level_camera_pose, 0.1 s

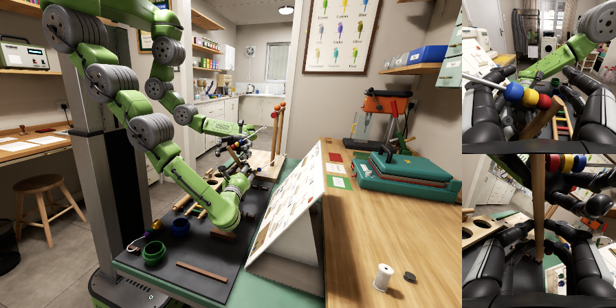R 50 315 736, 24 -13 96, 79 -56 -27, 10, tips 18 -12 146, 18 14 146, -18 14 146, -18 -12 146. L 4 232 700, -30 2 -95, -95 0 30, 70, tips 18 43 146, 18 -43 147, -18 -43 147, -18 44 147. Base. Camera 462, 1 33 94, 100 -3 0
R513579434524487596579444473010t500500500i500500500m500500500r500500500 L501558425470502405405500530070t500500500i500500500m500500500r500500500 B500500500

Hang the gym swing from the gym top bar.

R513579434524487596579444473000t500516492i500478489m500478490r500521490 Li500499500
